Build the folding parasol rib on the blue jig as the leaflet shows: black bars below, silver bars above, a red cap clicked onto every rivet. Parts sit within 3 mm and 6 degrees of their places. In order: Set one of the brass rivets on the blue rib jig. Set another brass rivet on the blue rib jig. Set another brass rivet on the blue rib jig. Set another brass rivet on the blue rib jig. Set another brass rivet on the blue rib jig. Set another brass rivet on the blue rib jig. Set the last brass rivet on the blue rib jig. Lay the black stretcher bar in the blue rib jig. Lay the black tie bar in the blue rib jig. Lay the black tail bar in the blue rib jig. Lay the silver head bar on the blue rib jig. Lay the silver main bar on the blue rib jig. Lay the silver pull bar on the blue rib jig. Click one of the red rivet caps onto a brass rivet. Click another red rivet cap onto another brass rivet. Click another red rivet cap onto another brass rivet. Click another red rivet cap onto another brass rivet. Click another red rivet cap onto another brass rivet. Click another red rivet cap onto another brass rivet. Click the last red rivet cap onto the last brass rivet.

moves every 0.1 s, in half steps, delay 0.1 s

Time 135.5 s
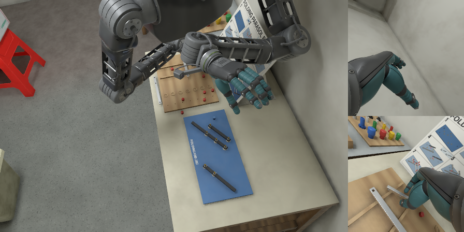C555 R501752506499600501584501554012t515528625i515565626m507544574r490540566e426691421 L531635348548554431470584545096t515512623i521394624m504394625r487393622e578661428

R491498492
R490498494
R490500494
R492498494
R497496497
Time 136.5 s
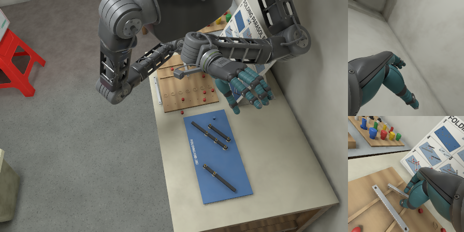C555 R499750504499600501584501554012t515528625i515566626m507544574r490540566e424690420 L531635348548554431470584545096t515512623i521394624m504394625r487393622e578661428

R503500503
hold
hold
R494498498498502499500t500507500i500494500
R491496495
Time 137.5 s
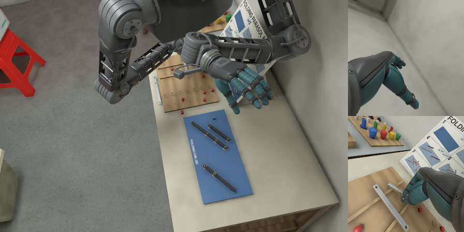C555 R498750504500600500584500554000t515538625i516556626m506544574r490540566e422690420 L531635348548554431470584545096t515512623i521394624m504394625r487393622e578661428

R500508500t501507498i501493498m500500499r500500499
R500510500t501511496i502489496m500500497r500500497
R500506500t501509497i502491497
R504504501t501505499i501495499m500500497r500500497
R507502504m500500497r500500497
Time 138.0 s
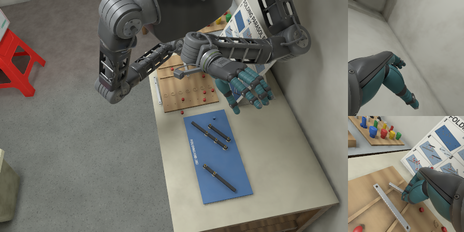C555 R498751504500600500584500554000t515542624i517552626m507544572r490540563e422690420 L531635348548554431470584545096t515512623i521394624m504394625r487393622e578661428

R512500508t500504498i500495498m500500497r500501498
R515500510t500505498m500500497r500501498
R515500510m500500499
R515500510i501496499
R513500509
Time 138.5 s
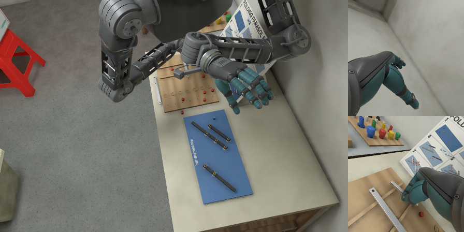C555 R501752506500600500584500554000t515541624i517552626m507544568r490541560e425691422 L531635348548554431470584545096t515512623i521394624m504394625r487393622e578661428

R510498506t501504499e512504502
R506496502t501499499i500500499m500500501r500500502e508504499
R504496501t500491500i498510501m500499504r500499504e504502501
R503496503t500487500i498517501m500500505r500499505e503500503
R503496503t500488500i499512500m500500505r500499504e502500501
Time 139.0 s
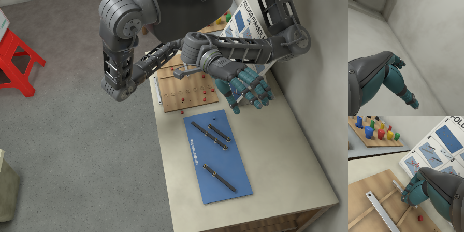C555 R503751507500600500584500554000t515537624i516557626m507543571r490540563e427692424 L531635348548554431470584545096t515512623i521394624m504394625r487393622e578661428

R502498501t500493500i499506499m500500502
Rm500500501r500500501
hold
hold
Rt500501500
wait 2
R500496500t501505499i501495499m500500499r500500499
R500492500500502500500t500499500i500499500m499500500r500500501
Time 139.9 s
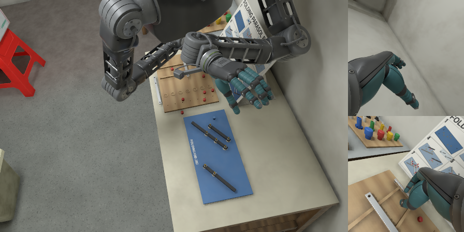C555 R504751508500600500584500554012t515528624i515566626m507544574r490540566e428692424 L531635348548554431470584545096t515512623i521394624m504394625r487393622e578661428

R504488501500504500500t501505499i501494499m500500499r500500499
R510486503500508500500t501511497i502490497m500500497r500500497
R516488506500516500500t501514496i502487495r500500497
R519494506500522500500t499496501i499506501m500500502r500500501
R516500506500526500500m500500502r500500503
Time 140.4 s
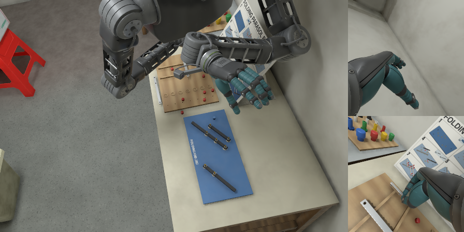C555 R506748508499600500589500546000t516540621i517553622m506544571r490540563e427691427 L531635348548554431470584545096t515512623i521394624m504394625r487393622e578661428

R515504505498530499500t499490503m500500502
R510506503498530499500m500500501
R506506502500526500500
R503506500500518500500
R503506500500510500500
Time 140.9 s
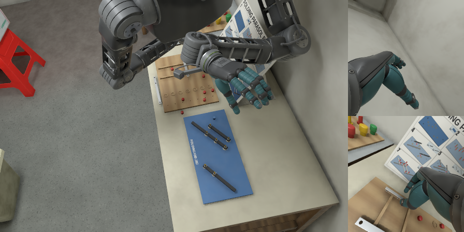C555 R509749509500600500597500522010t515529624i516565625m507544574r490540566e425689436 L531635348548554431470584545096t515512623i521394624m504394625r487393622e578661428

hold
R500502500500502500500
hold
hold
R500508500e507504495
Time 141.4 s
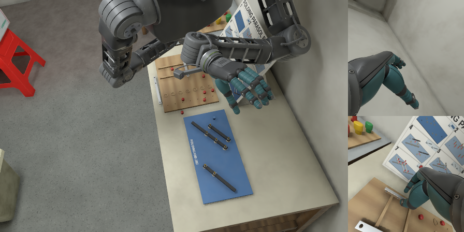C555 R509750509500600500598500519010t515529624i516565625m507544574r490540566e424688438 L531635348548554431470584545096t515512623i521394624m504394625r487393622e578661428

R500518500
R500520500
R500516500
R500510500
hold
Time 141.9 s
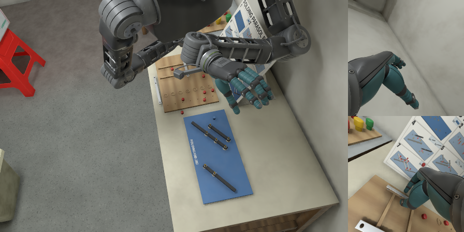C555 R509754509500600500598500519010t515529624i516565625m507544574r490540566e426689437 L531635348548554431470584545096t515512623i521394624m504394625r487393622e578661428

hold
Rt500505500i500497500
hold
Rt500505500
Rt500504500i500497500
Rt500504500i500497500
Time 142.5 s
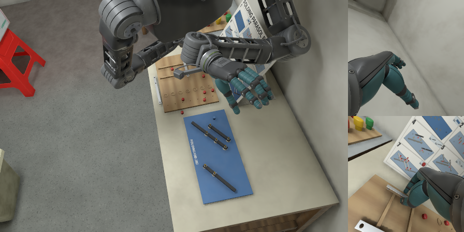C555 R509754509500600500598500519005t515534624i516563625m507544574r490540566e426689437 L531635348548554431470584545096t515512623i521394624m504394625r487393622e578661428

Rt500504500i500497500
Rt500504500i500497500
Rt500504500i501497500
Rt499500500i501496500
Rt500503499i500498499m500500499r500500499
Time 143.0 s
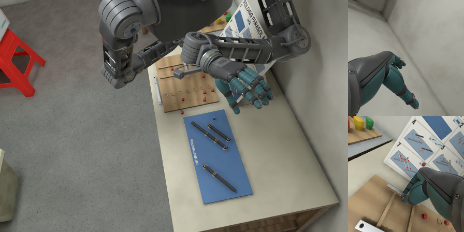C555 R509754509500600500598500519000t515538625i516559626m507544574r490540566e426689437 L531635348548554431470584545096t515512623i521394624m504394625r487393622e578661428

Ri500498499m500500497r500500498
R500496500t500506499i500496499r500500497
R500490500m500500497
R500486500r500501498
R500490500
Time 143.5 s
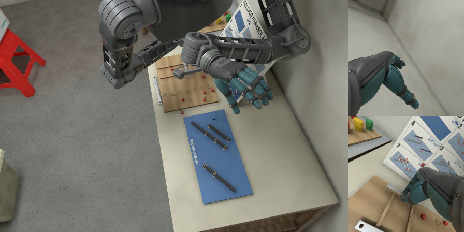C555 R509752509500600500598500519000t515539625i516559626m507544571r490540563e426689437 L531635348548554431470584545096t515512623i521394624m504394625r487393622e578661428

R500494500
hold
hold
hold
R498500499500502503500
R497500497501504508500
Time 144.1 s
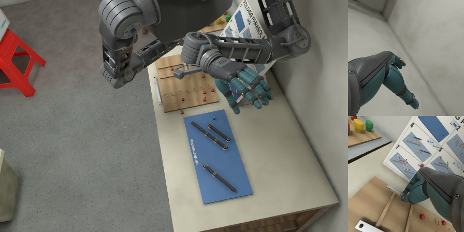C555 R509751509499600500598501519000t515539625i516559626m507544571r490541562e425688437 L531635348548554431470584545096t515512623i521394624m504394625r487393622e578661428

R497500497500506516500
R495500496501508524500
R494500495499512528500
R492502494500512531500
R490502494500512531500
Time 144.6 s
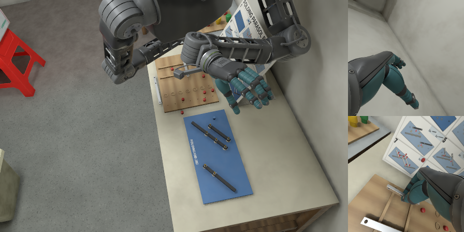C555 R507751508480598501597519511000t515539625i516559626m507544571r490541562e426688442 L531635348548554431470584545096t515512623i521394624m504394625r487393622e578661428

R490502494500512531500
R491502492500512531500t502504499m500500499
R492502494501512533500e525496526
R492502494501512533500e526496525
R491502492498512533500e525496526
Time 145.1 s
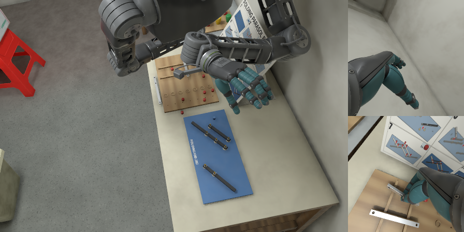C555 R503752506453588505588547500000t516539625i516559626m507544570r490541562e431686450 L531635348548554431470584545096t515512623i521394624m504394625r487393622e578661428

R490502494498514533500e525494526
R490504494500514531500e526496522
R492504494499512528500e529500509
R492502494501508527500e532508496
R494502495500506518500t500504498e526508491
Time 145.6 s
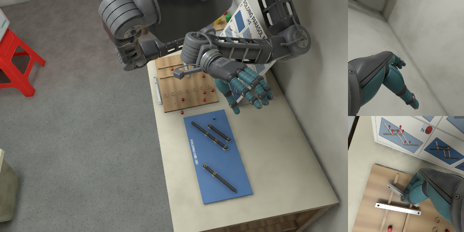C555 R500752505431571511571570490000t516539625i516559626m507544570r490541562e438685455 L531635348548554431470584545096t515512623i521394624m504394625r487393622e578661428

R497502497501504511500e518508491
R497504500500502506500e512508489
R500506500e510508485
R501506498e509508487
Re508506488
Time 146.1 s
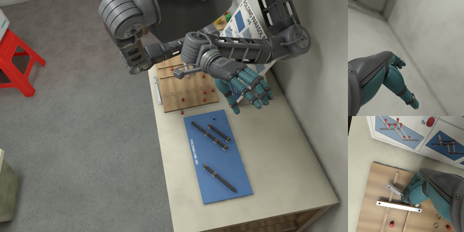C555 R499753504426566513565575489000t516539624i516559626m507544570r490541562e443687453 L531635348548554431470584545096t515512623i521394624m504394625r487393622e578661428

hold
R500502500t500503499i501497499
Rt500501500i500499500
Rt500499500i500501500
Rt500497500i499503500
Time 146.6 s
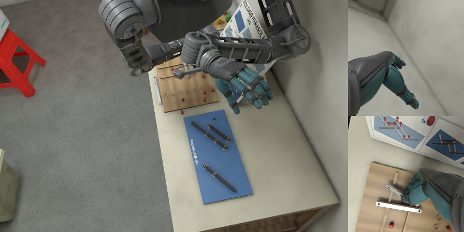C555 R499753504426566513565575489000t516539625i516559626m507544570r490541562e444688451 L531635348548554431470584545096t515512623i521394624m504394625r487393622e578661428

Rt500495500i499505500
hold
Rt500496500i500501500m500500502r500500501
Rr500499502
hold
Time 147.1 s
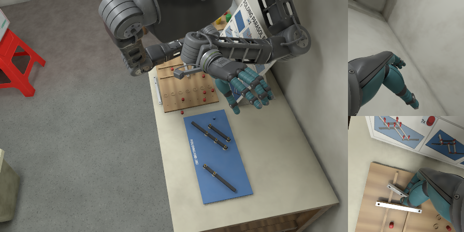C555 R499753504426566513565575489006t515533625i515563626m507544571r490541563e444688451 L531635348548554431470584545096t515512623i521394624m504394625r487393622e578661428

R503500500m500500501r500500501e506504492
R507500498e513506488
R513498498m500500501r500500501e516508487
R513496498e518506489
R513490498e512504495
